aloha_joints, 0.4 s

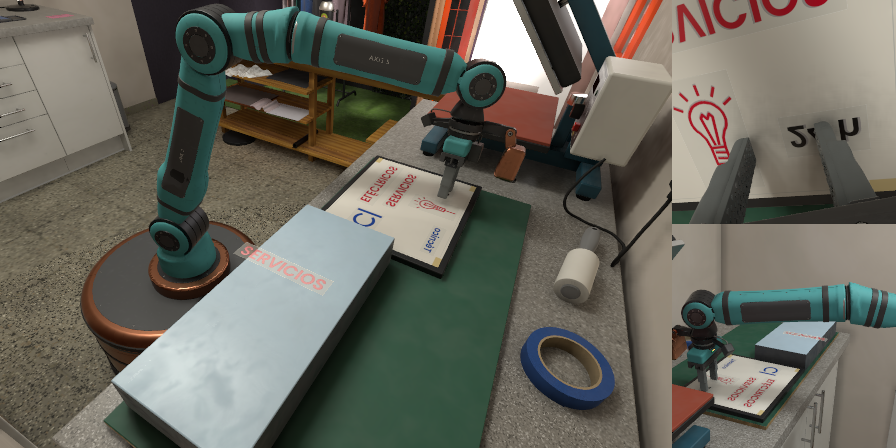R joints 4 16 81 -9 85 17, 806 -82 44, -5 -16 -99, 33 93 -17, 44. Camera 651 -794 474, -9 77 -63, 99 16 5
[0.062, 0.276, 1.416, -0.164, 1.491, 0.301, 0.40]

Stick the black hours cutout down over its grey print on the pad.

[0.102, 0.260, 1.394, -0.171, 1.523, 0.257, 0.40]
